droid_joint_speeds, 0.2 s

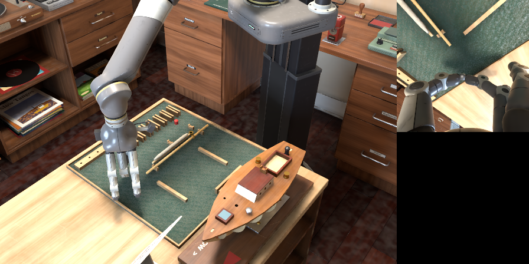R joints -22 67 -1 67 -12 54 -66, 687 250 914, 0 0 -100, 31 95 0, 9, tips 0 -18 158, 30 106 170, 0 14 160, -30 106 170. Torso joints 927. Base. Camera 888 1158 1806, -34 -69 -64, -89 46 -2

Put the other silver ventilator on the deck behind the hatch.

[-0.53, -0.22, -0.27, 0.25, 0.35, 0.00, 1.52, 1.00, 0.000, 0.000, 0.000, 0.000, 0.000, 0.000, 0.000, 0.000, 0.000, 0.000, 0.000, 0.000, 0.000, 0.000, 0.000, 0.00]
